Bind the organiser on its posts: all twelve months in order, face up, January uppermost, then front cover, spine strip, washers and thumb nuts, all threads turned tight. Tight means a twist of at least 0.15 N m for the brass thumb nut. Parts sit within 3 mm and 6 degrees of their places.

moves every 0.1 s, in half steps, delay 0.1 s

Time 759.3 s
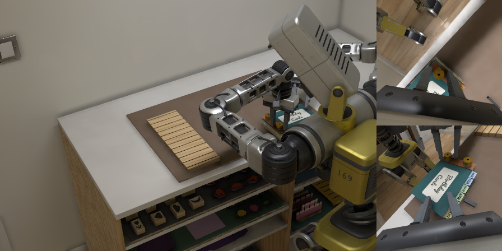C537 R585784651476562425405500531037e660737657 L563784623500600500416500554036e506738580

L500500500500436500500
L500500500500430500500
L499500502500446500500
L499500502500474500500
hold
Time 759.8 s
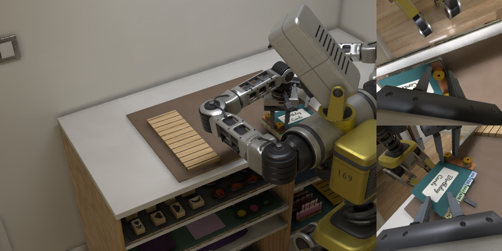C537 R585784651476562425405500531037e660737657 L563784623500600500400500506036e506739580

hold
L502498501500500500464
L503498499500508500500
L503500499500548500500
L503500499500592500500e497492498
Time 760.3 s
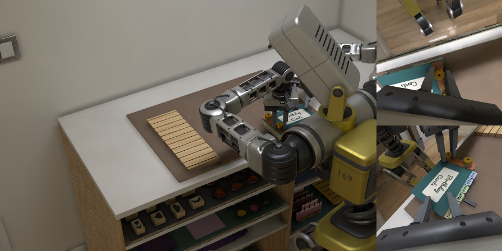C537 R585784651476562425405500531037e660737657 L563784623500600500400500505024e506739580

L503500499500610500500
L503500499500614500500
L502500501500614500500
L502500501500612500500
L502500501500612500500
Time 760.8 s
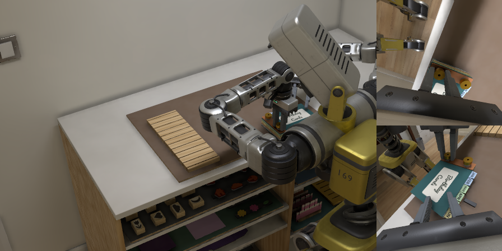C537 R585784651476562425405500531037e660736657 L563784623500600500448500585024e506738580

L502500501500614500500e498492499
L502500501500614500500
L502500501500612500500
L502500501500612500500
L502498501500612500500
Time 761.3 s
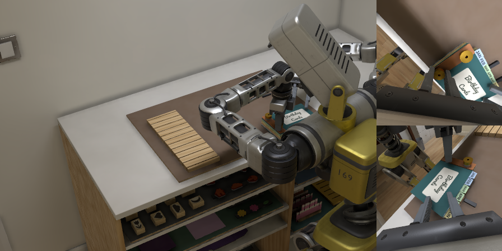C537 R585784651476562425405500531037e660736657 L563784623500600500550500587024e506737580

L502498501500612500500
L502500501500614500500
L502498501500614500500e498494499
L500498500500612500500
L500498500500612500500
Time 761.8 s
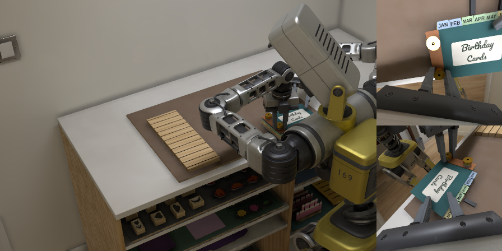C537 R585784651476562425405500531037e660736657 L563784623500600500600500498024e506737580

L500498500500606500500
L502498501500566500500
hold
hold
L500498500502500501500
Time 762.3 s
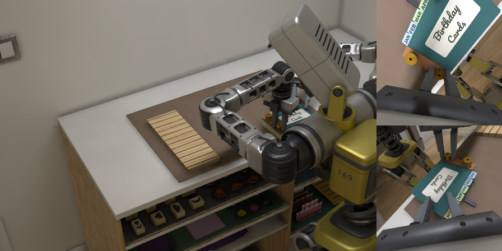C537 R585784651476562425405500531037e660736657 L563784623500600500574500433024e506737580

hold
L499498502500500500500
hold
hold
L500498500500500500510
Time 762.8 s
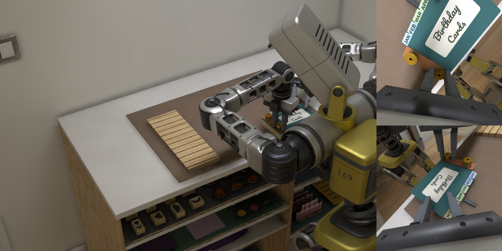C537 R585784651476562425405500531037e660736657 L563784623500600500574500433024e506736580

hold
L500500500
hold
L500502500500492500500
L500502500500452500500e498496499
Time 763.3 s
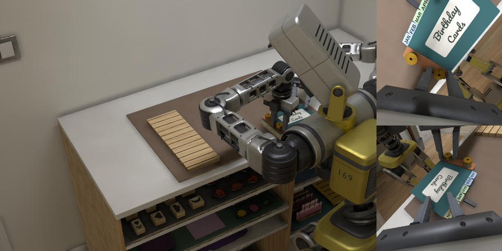C537 R585784651476562425405500531037e660736657 L563784623500600500574500433034e506736580

L500500500500408500500
L500500500500388500500
L500500500500384500500
L500500500500384500500e498498499
L502500501500384500500
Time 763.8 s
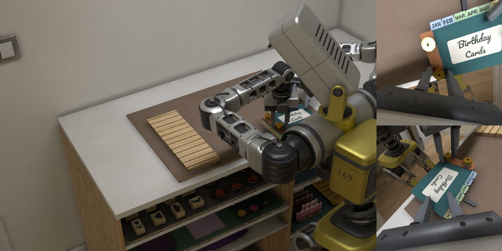C537 R585784651476562425405500531037e660736657 L563784623500600500600500506034e506737580

L499500502500384500500
L500500500500384500500
L500500500500384500500
L500500500500384500500e500500500
L499500502500384500500
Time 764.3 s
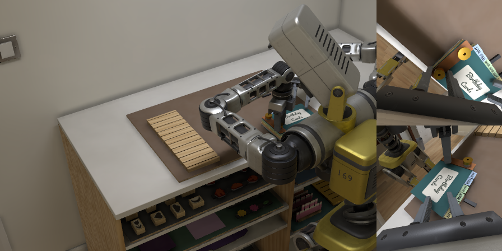C537 R585784651476562425405500531037e660737657 L563784623500600500540500592034e506737580

L499500502500386500500
L500500500500386500500
L500502500500384500500e498496499
L502502501500384500500
L500500500500384500500
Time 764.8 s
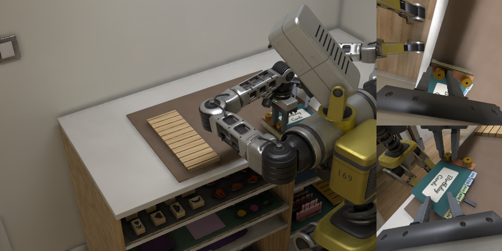C537 R585784651476562425405500531037e660737657 L563784623500600500437500578034e506737580

L500500500501384498500
L500500500501384498500
L500500500500384500500
L500500500500384500500e500500500
L500500500500384500500
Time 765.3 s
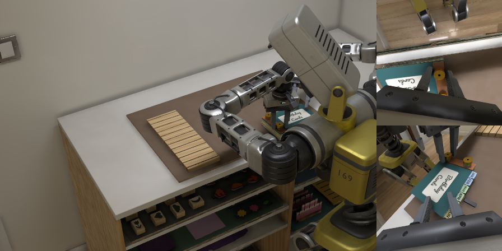C537 R585784651476562425405500531037e660737657 L563784623500600500402500479034e506739580

L499500502500384500500
L499500502500384500500
L500500500501384498500
L502500501501386498500e500502500
L500500500500394500500
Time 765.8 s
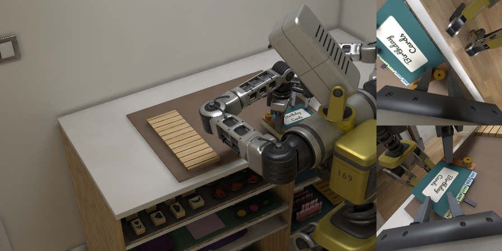C537 R585784651476562425405500531037e660737657 L563784623500600500475500403034e506740580

L500500500500432500500
hold
hold
hold
L500502500500500500482
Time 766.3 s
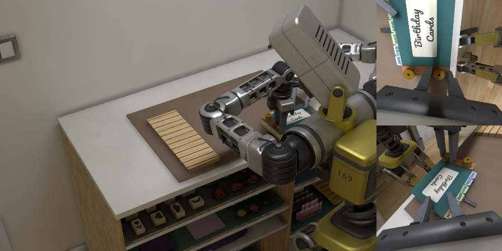C537 R585784651476562425405500531037e660737657 L563784623500600500526500403034e506741580

hold
hold
L500500500
L500500500500526500500
L500500500500574500500
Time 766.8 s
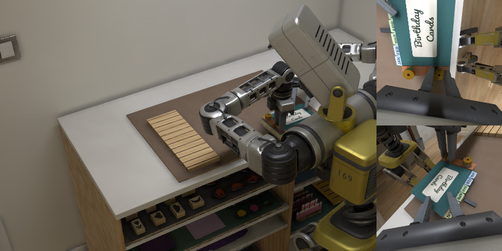C537 R585784651476562425405500531037e660737657 L563784623500600500523500403024e506741580

L500500500500606500500
L500500500499614502500
L500500500499614502500e498490499
L500500500500616500500
L500500500500616500500
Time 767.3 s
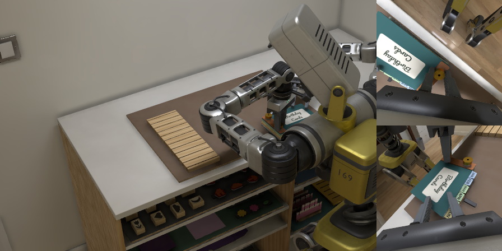C537 R585784651476562425405500531037e660736657 L563784623500600500431500427024e506740580

L500500500499616502500
L500500500499616502500
L500500500500616500500
L500500500500616500500
L502500501499616502500e500490500
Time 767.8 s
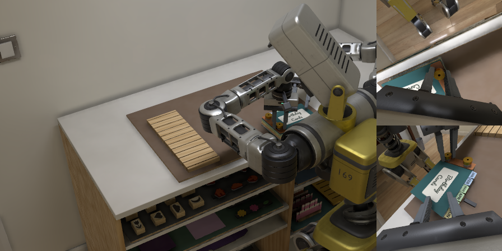C537 R585784651476562425405500531037e660736657 L563784623500600500404500528024e506739580

Re500506500 L502500501499616502500
L502500501500616500500
L502500501500616500500e497496498
L502500501500616500500
L502500501500616500500
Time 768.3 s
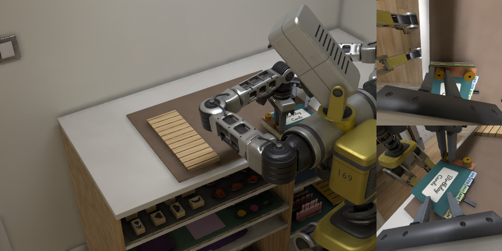C537 R585784651476562425405500531037e660737657 L563784623500600500481500598024e506737580

L502500501500616500500
L500500500500616500500
L500498500500616500500e497494498
L500498500500616500500
L500498500500616500500
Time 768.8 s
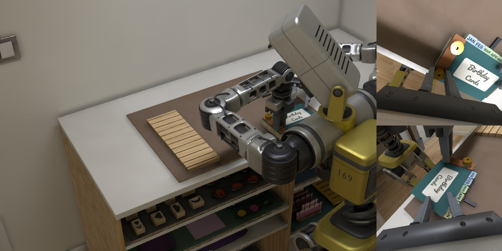C537 R585784651476562425405500531037e660737657 L563784623500600500579500561024e506737580

L500498500500616500500
L500498500500616500500
L500498500500616500500e498494499
L500498500500616500500
L500498500500588500500
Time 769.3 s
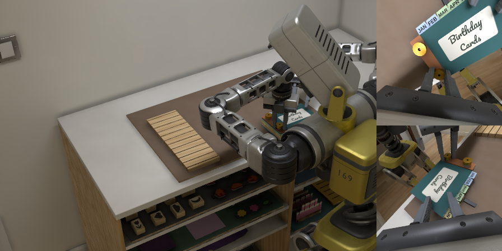C537 R585784651475561425405500531037e660737657 L563784623500600500590500457024e505736580

L500498500500542500500
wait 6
L500496500
hold
hold
L500498500500500500510
hold
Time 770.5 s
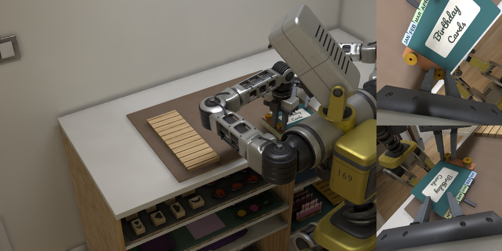C537 R585784651475561425405500531037e660737657 L563784623500600500574500433024e506736580

L500500500500492500500
L500500500500452500500
L500500500500408500500e498496499
L499500502500388500500
L499502502500386500500
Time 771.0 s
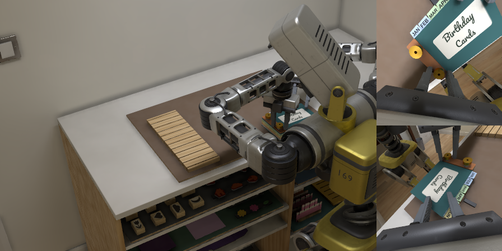C537 R585784651475561425405500531037e660737657 L563784623500600500593500463034e506736580

L500502500500384500500
L500500500500384500500
L500500500500384500500e500500500
L500500500500384500500
L500500500500384500500
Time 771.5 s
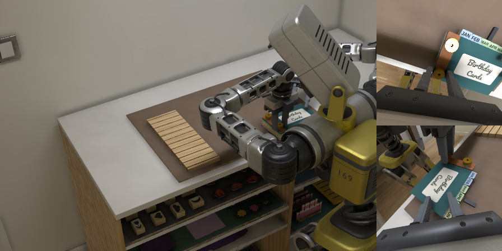C537 R585784651475562425405500531037e660737657 L563784623500600500575500566034e506737580

L500500500500384500500e500500500
L499500502500386500500
L499500502500386500500
L500500500500384500500
L502500501500384500500e500498500
